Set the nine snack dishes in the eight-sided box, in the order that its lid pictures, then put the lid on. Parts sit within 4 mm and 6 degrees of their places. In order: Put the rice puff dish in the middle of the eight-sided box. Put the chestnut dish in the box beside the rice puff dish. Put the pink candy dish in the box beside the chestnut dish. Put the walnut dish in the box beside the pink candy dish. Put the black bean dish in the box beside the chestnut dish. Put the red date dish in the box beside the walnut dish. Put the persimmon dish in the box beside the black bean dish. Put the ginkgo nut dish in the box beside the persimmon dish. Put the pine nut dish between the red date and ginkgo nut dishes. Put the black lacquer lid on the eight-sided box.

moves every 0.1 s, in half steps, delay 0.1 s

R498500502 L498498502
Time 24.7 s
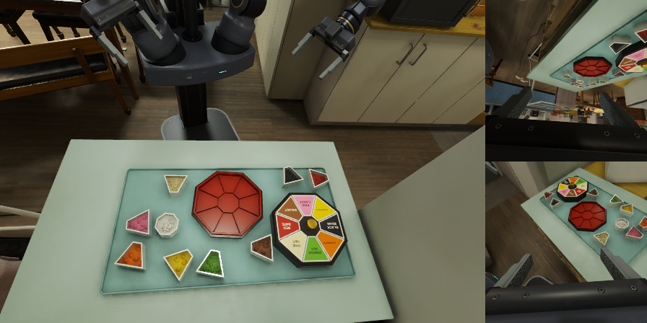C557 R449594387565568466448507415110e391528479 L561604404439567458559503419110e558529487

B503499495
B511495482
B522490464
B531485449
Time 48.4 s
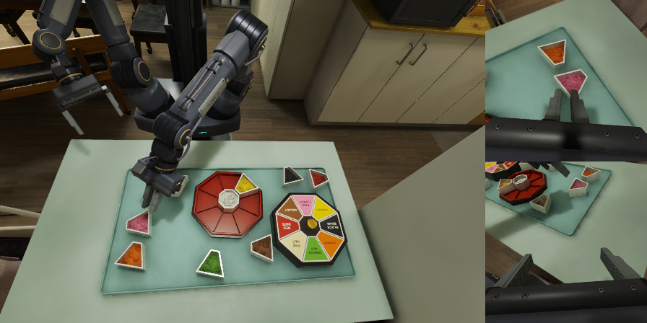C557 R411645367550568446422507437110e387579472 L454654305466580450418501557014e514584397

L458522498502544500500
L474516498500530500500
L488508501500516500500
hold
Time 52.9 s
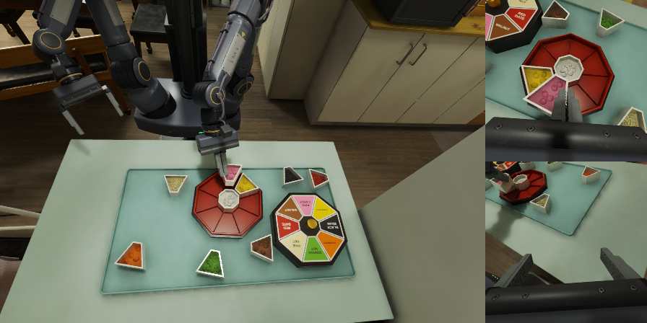C557 R411644367550568446422507437110e387579472 L504654335522581445407500463002e516570430

L502534502e492504483
L500526504e495504488
L500518502e493502493
L500510502
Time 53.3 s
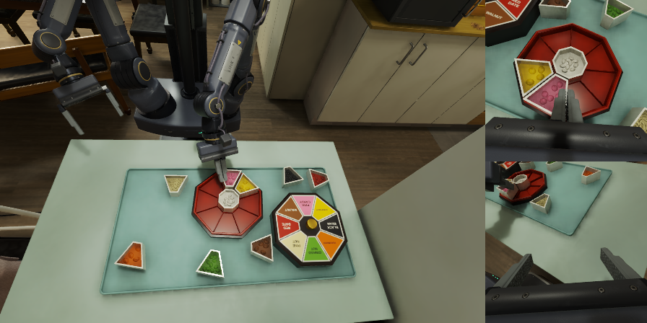C557 R411645367550568446422507437110e387579472 L504663334522581446407500463002e514571427

L502508502500500500512
hold
hold
hold
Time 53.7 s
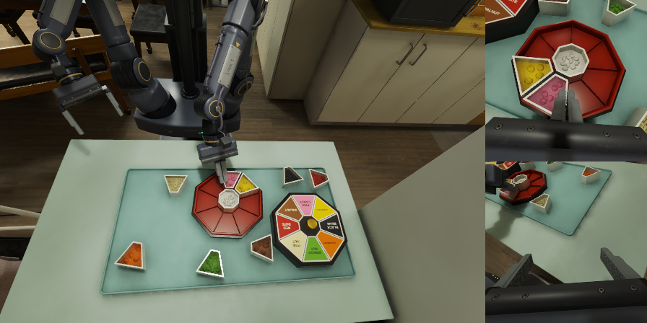C557 R411644367550568446422507437110e387579472 L504665334522581446407500463002e513571426

L500500500
hold
hold
hold
L500476502
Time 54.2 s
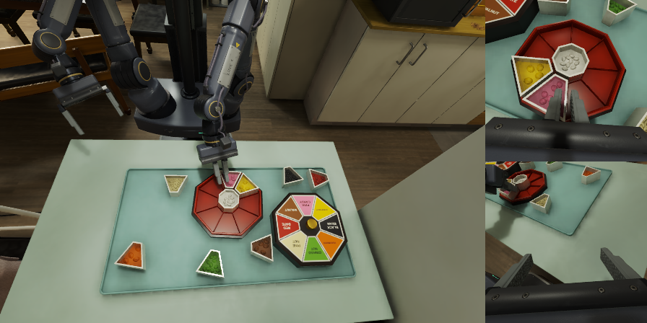C557 R411645367550568446422507437110e387579472 L504665334522581446407500463014e512571426

L502452500500502500500
L507446491500510500500
L514456479500520500500
L521476462500536500500
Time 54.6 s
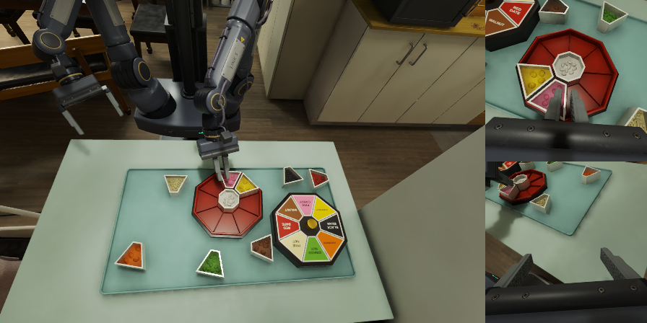C557 R411644367550568446422507437110e387579472 L504657333520581445406500466014e517570429

L528492449500550502500
L533500445500556500500
L535498445498556500500
L535498443498558500500
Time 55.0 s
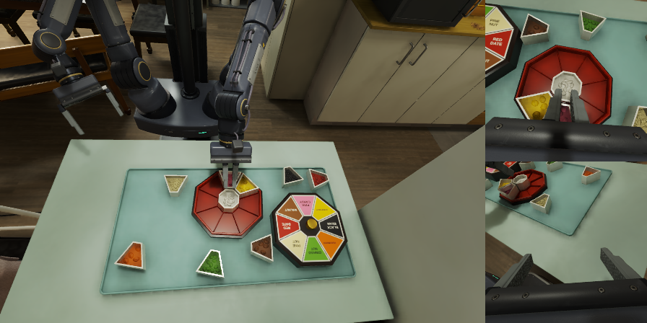C557 R411644367550568446422507437110e387579472 L509655325504582443400499492014e527572426

L537498443498560500500
L535500445500560498500
L539500442498564500500
L541500438498568500500
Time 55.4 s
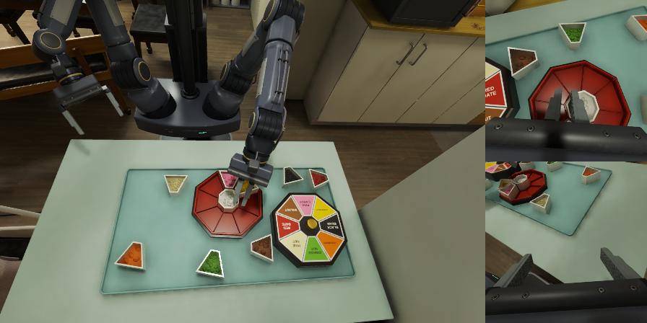C557 R411644367550568446422507437110e387579472 L516654313480581445406500533014e539579416

L543500438498568500500
L541502442498566500500
L540510448498560500500
L535516459498550500500
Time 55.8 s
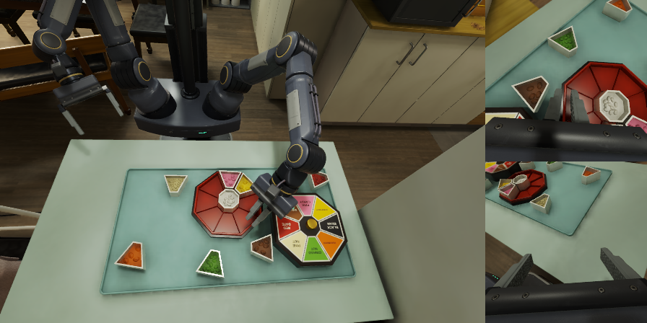C557 R411644367550568446422507437110e387579472 L525655298454581463436499577014e549595397

L522516472500534498500
L515512485500520498500
L505504494
L502500500498502500500
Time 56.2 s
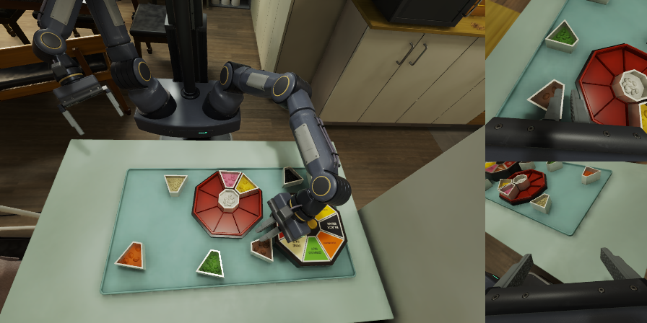C557 R411645366550568446422507437110e388579472 L531658292446581477460499592014e549613382

hold
hold
hold
hold
L500496500
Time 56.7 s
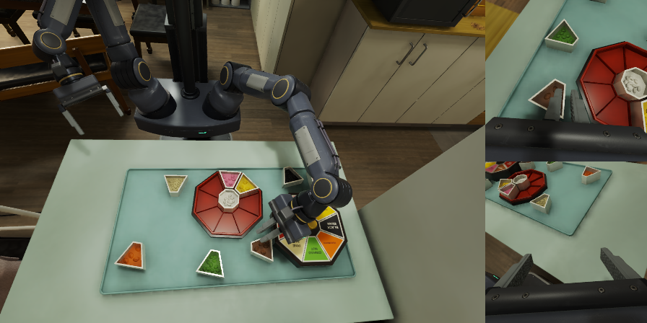C557 R411644367550568446422507437110e387579472 L531659291446581477461500592014e549613382

hold
hold
L498498502
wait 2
L500510502
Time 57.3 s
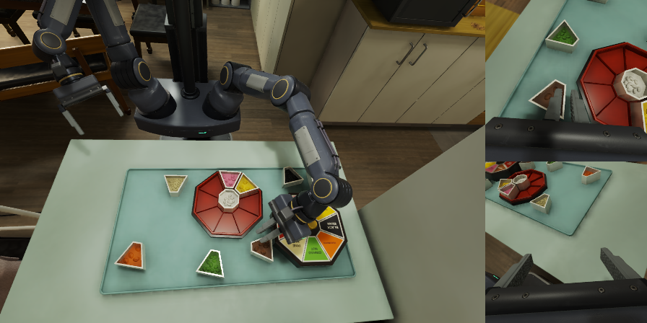C557 R411644367550568446422507437110e387579472 L531658291446581477461500592014e548613382

L500526500
L500532500
L500528502
L500520502
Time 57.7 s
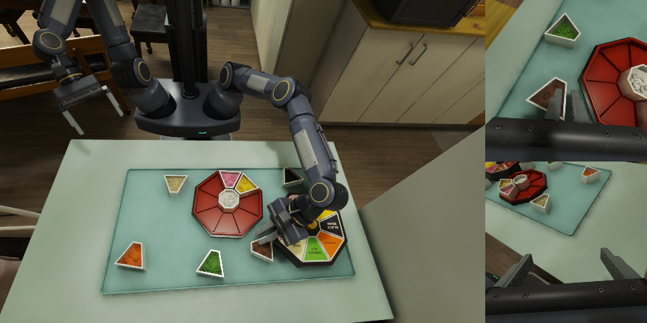C557 R411644367550568446422507437110e387579472 L531664291446581477461500592014e549614382

L498514502500500500486
hold
hold
hold
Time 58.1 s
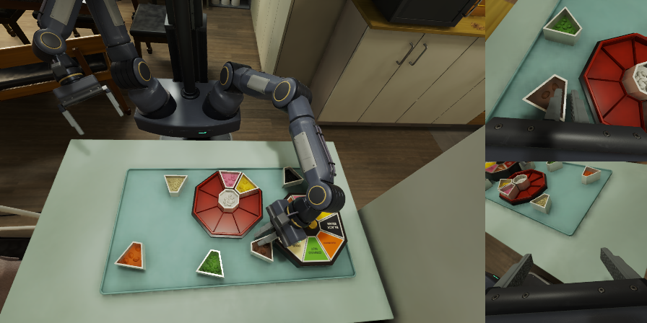C557 R411644367550568446422507437110e387579472 L531666291446581477461500592014e550615382

hold
hold
L500496502
L500474502
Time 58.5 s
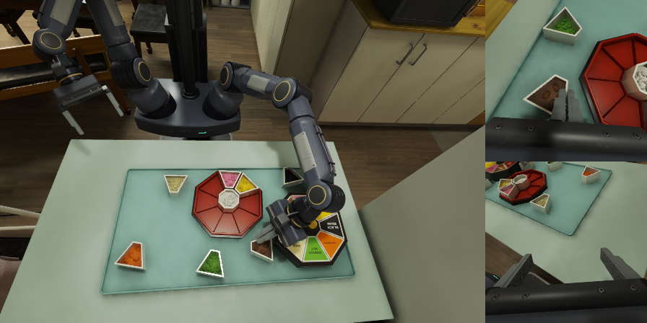C557 R411644367550568446422507437110e387579472 L531666291446581477461500592002e550615382

L500446502
L494432505500490500500
L487438509500480500500
L477454516500464500500
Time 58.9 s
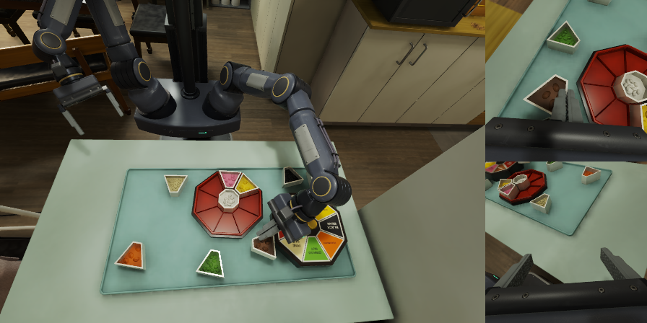C557 R411645366550568446422507437110e388579472 L530656291447581475457500590002e549612383

L470476523500450500500
L464490529500438500500
L461496534500428500500
L459498538500424500500
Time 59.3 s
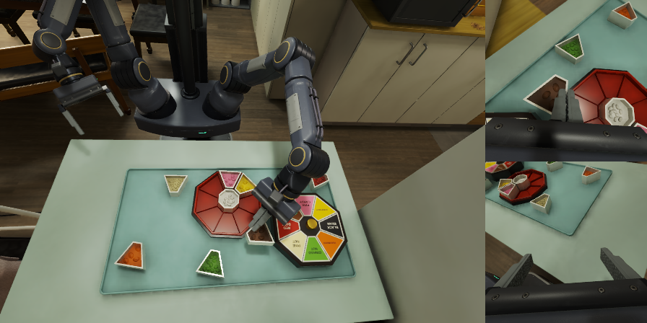C557 R411644367550568446422507437110e387579472 L524652296461581457426500567002e547595397

L461498537500424500500
L461500539500424500500
L459500540500424500500
L459498542500424500500
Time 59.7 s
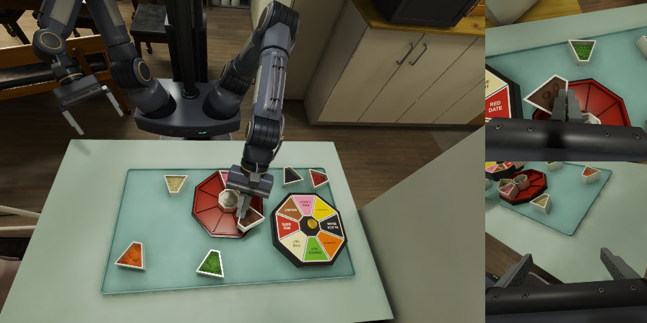C557 R411645367550568446422507437110e387579472 L515652304489581442402500518002e534580410

L460496544502422500500
L460496546500420500500
L460498546500420500500
L460498548500422500500
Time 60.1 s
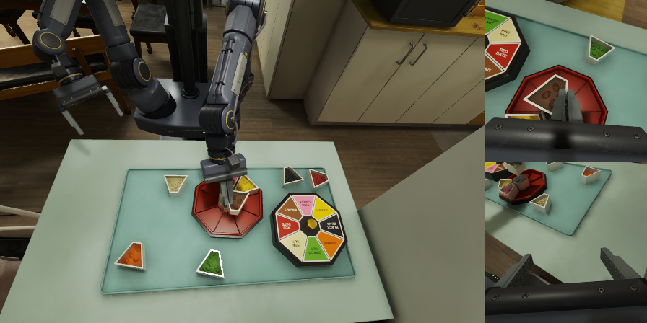C557 R411645366550568446422507437110e387579472 L507652313522581446407500463002e511574415

L458498550500422500500
L458498550500424498500
L462502545500432500500
L471506537500446500500
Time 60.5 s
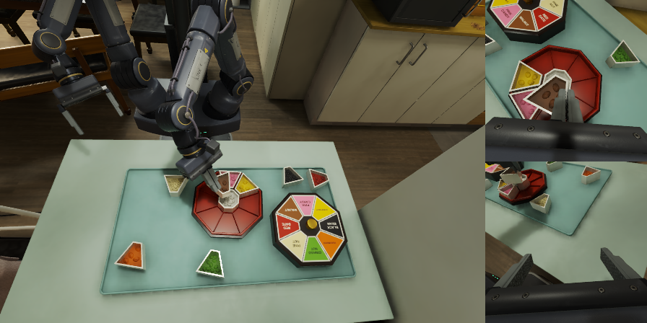C557 R410645367550568446422507437110e387579472 L499652322547581465440500420002e490577415

L478512526500462500500e453524488
L487512515500478500500e469516493
Le488506497
L502500504
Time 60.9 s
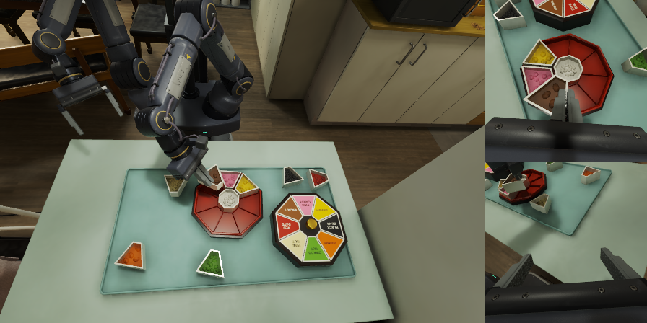C557 R410645366550568446422507437110e387579472 L494654327554581477461500408002e480582413

hold
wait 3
L504498502
hold
hold
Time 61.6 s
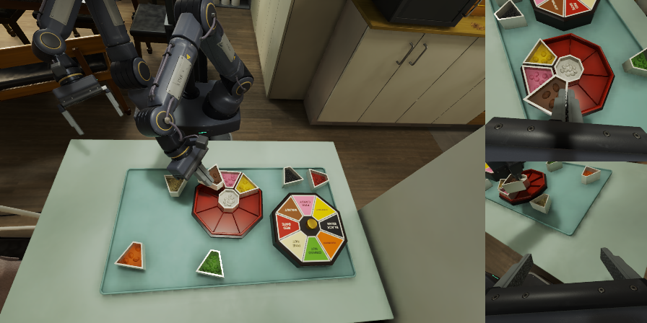C557 R410645367550568446422507437110e387579472 L495654327554581477461500408002e480582413

hold
L502516500
L504534500
L504540500
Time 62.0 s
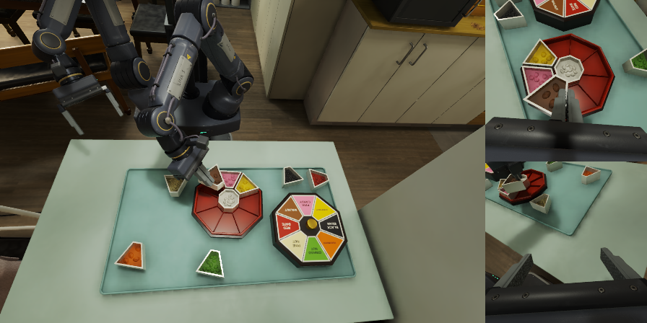C557 R410645367550568446422507437110e387579472 L495655327554581477461500408002e479582413

L500534502
L500526502
L500518502
L502512502
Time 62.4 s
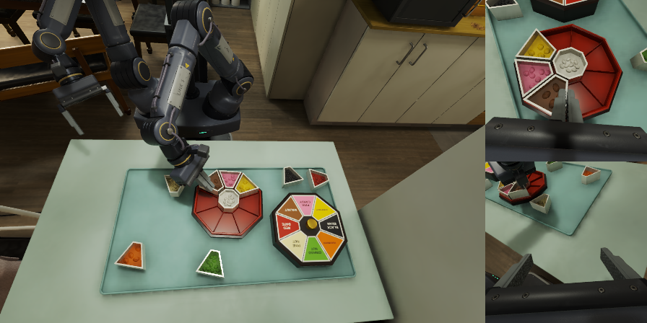C557 R410645367550568446422507437110e387579472 L495663327554581477461500408002e477584411

L502508502500500502512
hold
L500500502500500500500
hold
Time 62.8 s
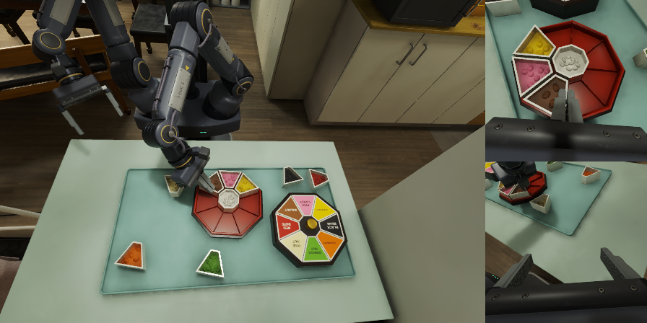C557 R410645367550568446422507437110e387579472 L495664327554581477461500408003e477585410

hold
hold
L502476502
L504454504500502500500
